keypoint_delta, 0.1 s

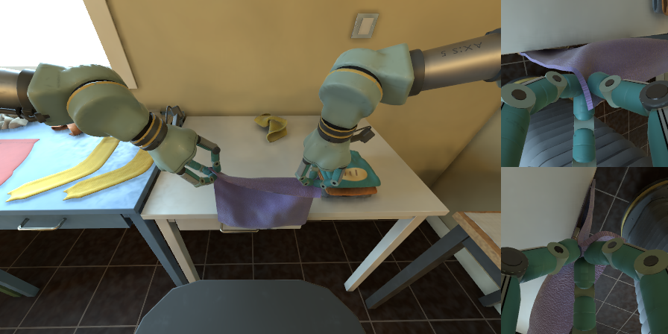R 148 336 333, 0 98 17, -17 17 -97, 3, tips 0 -12 145, 7 4 144, -7 4 143. L -87 310 334, 50 82 29, 71 -57 41, 3, tips 0 11 145, 7 -5 145, -8 -5 145. Base. Head 0 41. Camera 1305, 0 66 75, 100 0 0

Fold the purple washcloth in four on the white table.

R500500500499501496501499504t500510495i489494494m510494494 L500500500497502498503497502t500495498i493504496m508505495 B500500500 E500500
